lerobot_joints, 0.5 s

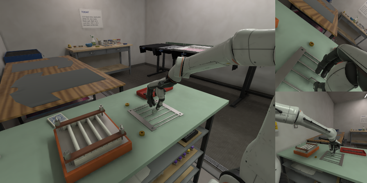R joints 23 -7 120 18 36 -51, 565 -136 53, 5 0 -100, 100 -2 5, 22, tips 21 45 176, 34 88 178, 9 88 178, -14 57 93, -31 55 85. Torso joints 351. Base. Camera 57 355 468, 73 -53 -42, -60 -80 -2
{"j1.pos": 23.3, "j2.pos": -6.6, "j3.pos": 120.5, "j4.pos": 18.3, "j5.pos": 36.1, "j6.pos": -50.6, "grip.pos": 16, "thumb_x.pos": 21.3, "thumb_y.pos": 44.8, "thumb_z.pos": 176.3, "index_x.pos": 33.8, "index_y.pos": 88.0, "index_z.pos": 178.1, "middle_x.pos": 8.8, "middle_y.pos": 87.8, "middle_z.pos": 177.5, "ring_x.pos": -14.3, "ring_y.pos": 57.2, "ring_z.pos": 93.4, "little_x.pos": -30.5, "little_y.pos": 55.4, "little_z.pos": 84.8, "t1.pos": 351.2, "forward.pos": 0.0, "left.pos": 0.0, "turn_left.pos": 0.0}

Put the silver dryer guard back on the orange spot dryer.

{"j1.pos": 23.3, "j2.pos": -4.9, "j3.pos": 123.2, "j4.pos": 23.4, "j5.pos": 31.7, "j6.pos": -53.9, "grip.pos": 16, "thumb_x.pos": 21.4, "thumb_y.pos": 44.6, "thumb_z.pos": 176.4, "index_x.pos": 33.8, "index_y.pos": 88.1, "index_z.pos": 178.6, "middle_x.pos": 8.8, "middle_y.pos": 88.0, "middle_z.pos": 177.6, "ring_x.pos": -14.0, "ring_y.pos": 57.1, "ring_z.pos": 93.5, "little_x.pos": -30.2, "little_y.pos": 55.3, "little_z.pos": 85.1, "t1.pos": 351.2, "forward.pos": 0.0, "left.pos": 0.1, "turn_left.pos": 0.0}
